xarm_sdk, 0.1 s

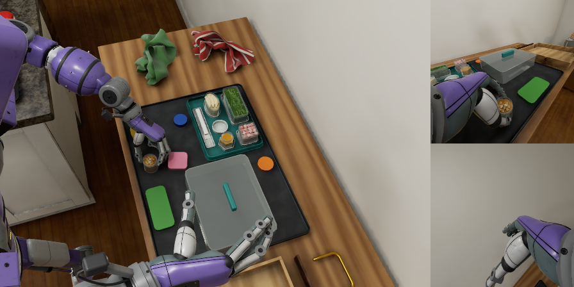R 461 -208 1378, 65 75 -13, 76 -64 7, 96, tips 15 -12 123, 21 106 124, 4 106 125, -13 107 122. L 388 181 906, -22 -47 -86, -91 42 0, 36, tips 15 -21 124, 24 -72 125, 7 -73 125, -10 -41 60. Base. Camera 361 -394 1897, 20 49 -85, 95 -32 4
right.set_servo_cartesian([460.9, -207.8, 1377.8, 151.7, -81.3, 78.0])
right.set_gripper_position(850)
right.move_thumb(15.0, -12.0, 123.1)
right.move_index(21.1, 105.7, 124.2)
right.move_middle(4.0, 106.3, 125.3)
right.move_ring(-12.5, 106.7, 121.6)
left.set_servo_cartesian([387.5, 181.3, 905.5, 179.8, -31.0, -114.8])
left.set_gripper_position(317)
left.move_thumb(15.1, -21.5, 124.0)
left.move_index(24.0, -71.9, 125.1)
left.move_middle(6.6, -72.7, 125.0)
left.move_ring(-10.0, -40.6, 60.2)
base.move(0.0, 0.0, 0.0)

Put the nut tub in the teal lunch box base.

right.set_servo_cartesian([461.1, -208.0, 1377.5, 151.7, -81.3, 78.0])
left.set_servo_cartesian([390.5, 182.4, 910.5, 179.8, -31.0, -114.8])
left.set_gripper_position(187)
left.move_thumb(17.0, -40.7, 119.4)
left.move_index(22.7, -62.6, 123.1)
left.move_middle(6.3, -63.3, 122.1)
left.move_ring(-10.0, -40.6, 58.6)
